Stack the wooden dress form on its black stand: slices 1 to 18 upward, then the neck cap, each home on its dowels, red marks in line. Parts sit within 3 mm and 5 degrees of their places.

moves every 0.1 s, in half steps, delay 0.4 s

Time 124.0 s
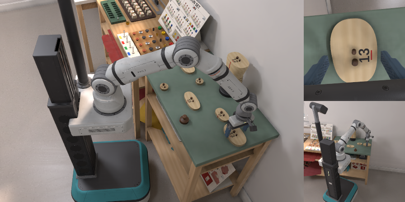C549 R606785451500600500407500463093e535668463

hold
R498500501500502500480
hold
hold
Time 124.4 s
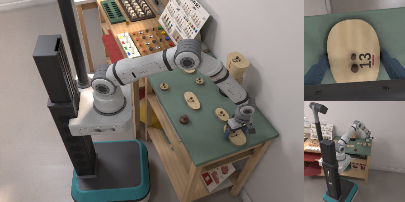C549 R606788451500600500407500463093e536669463

hold
hold
hold
R500488500
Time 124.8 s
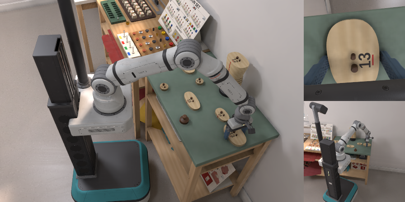C549 R605788451500600500407500464084e535669463

R500470500
R501442510
R501416527
R504404543
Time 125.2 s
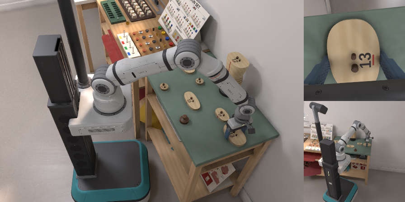C549 R606787451500600500407500464084e535669463

R504404553
R504408559
R504408559
R504408559501498502500
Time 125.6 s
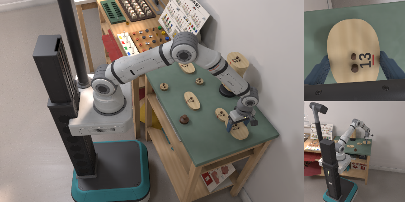C549 R606771456501600500407500464084e530660466

R504408561
R504410561500500500500
R504410561
R504416567
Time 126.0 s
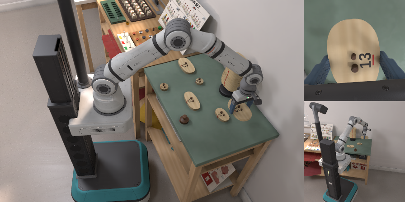C549 R607751469500600500407500464084e524651473

R504424576
R506438588
R508454595
R507472602
